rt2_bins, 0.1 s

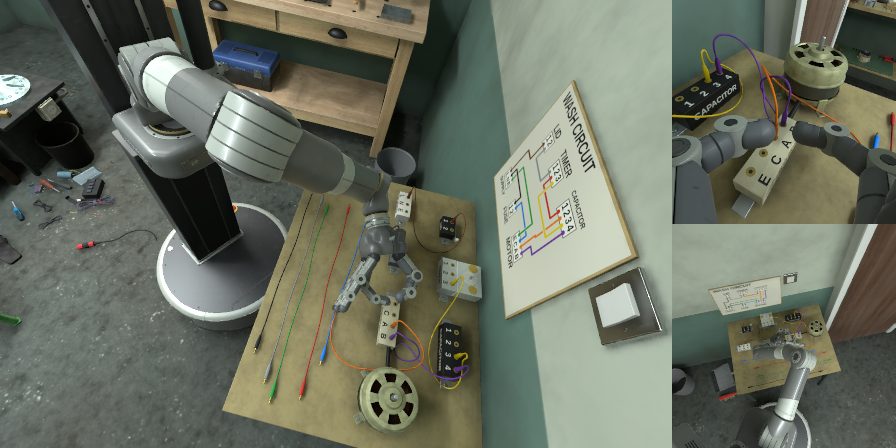R 694 99 99, 78 -53 -32, -54 -84 7, 14, tips 0 -20 158, 30 125 157, 0 18 160, -30 123 159. Base. Camera 706 -200 760, -31 45 -84, 71 70 11

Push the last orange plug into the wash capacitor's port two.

0 120 126 131 136 140 130 232 128 128 128 128 128 128 128 128 128 128 128 128 128 128 128
